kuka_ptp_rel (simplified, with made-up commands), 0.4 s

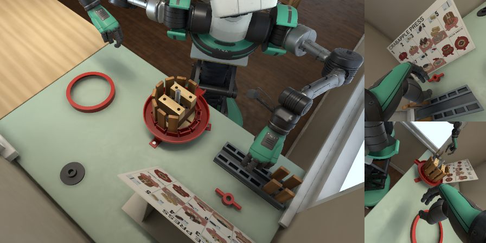R joints 128 119 -71 116 131 -106 -46, 271 -430 192, 0 0 -100, 51 86 0, 21, tips 15 28 124, 23 64 125, 6 65 126, -10 40 66, -22 39 60. L joints 127 36 -91 80 90 -69 23, 662 109 191, 1 0 -100, -92 39 -1, 25, tips 15 -27 124, 24 -67 125, 6 -67 126, -10 -40 66, -21 -39 59. Torso joints 130. Base. Camera 975 -90 895, -50 -3 -87, -16 99 6

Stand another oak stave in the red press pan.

R: PTP_REL {A1 0.23, A2 -0.16, A3 0.68, A4 -0.22, A5 0.35, A6 -0.46, A7 0.35}
R: GRIP(21.3)
L: PTP_REL {A1 -2.49, A2 3.01, A3 1.58, A4 -13.14, A5 8.23, A6 0.13, A7 -23.76}
L: GRIP(25.5)
SET_torso({t1 -2.7})
